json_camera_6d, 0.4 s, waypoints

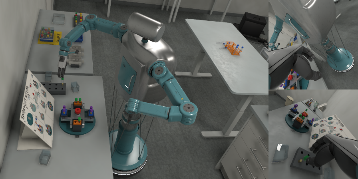R -509 -108 1831, -17 75 64, -11 63 -77, 27, tips 15 26 124, 21 68 125, 4 68 125. L -38 162 1552, -18 74 64, 13 67 -73, 53, tips 15 -13 124, 21 -81 125, 4 -81 125. Base. Camera 1329, 18 -75 -64
{"right": {"position": [-0.509, -0.108, 1.831], "rotation": [0.978, 0.205, 0.024, -0.113, 0.629, -0.769], "gripper": 0.027, "thumb": [0.015, 0.026, 0.124], "index": [0.021, 0.068, 0.125], "middle": [0.004, 0.068, 0.125]}, "left": {"position": [-0.038, 0.162, 1.552], "rotation": [0.975, 0.048, 0.217, 0.130, 0.667, -0.734], "gripper": 0.053, "thumb": [0.015, -0.013, 0.124], "index": [0.021, -0.081, 0.125], "middle": [0.004, -0.081, 0.125]}, "base": [0.000, 0.000, 0.000]}

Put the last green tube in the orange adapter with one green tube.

{"right": {"position": [-0.513, -0.107, 1.837], "rotation": [0.978, 0.207, 0.026, -0.114, 0.632, -0.766], "gripper": 0.028, "thumb": [0.015, 0.026, 0.124], "index": [0.021, 0.068, 0.125], "middle": [0.004, 0.068, 0.125]}, "left": {"position": [-0.038, 0.163, 1.552], "rotation": [0.975, 0.048, 0.217, 0.130, 0.667, -0.734], "gripper": 0.053, "thumb": [0.015, -0.012, 0.124], "index": [0.022, -0.081, 0.125], "middle": [0.004, -0.082, 0.125]}, "base": [0.000, 0.000, 0.000]}
